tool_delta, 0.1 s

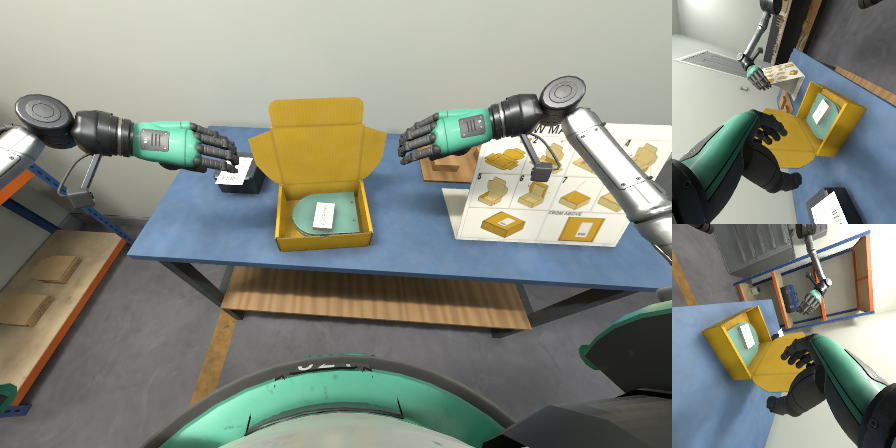R 183 339 416, -34 81 48, -93 -20 -31, 62, tips 15 9 125, 21 86 126, 4 86 126, -13 86 122, -27 88 109. L -246 340 382, 26 81 52, -97 21 15, 62, tips 15 -8 125, 21 -85 125, 4 -85 125, -13 -85 122, -27 -88 109. Base. Head -5 52. Camera 564, 0 82 58, 100 0 0

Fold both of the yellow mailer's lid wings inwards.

R486506507496484489499t500500500i500501500m500500500r500500500l500500500 L485494506505484512499t500499500i500500500m500501500r500501500l500500500 B500500500
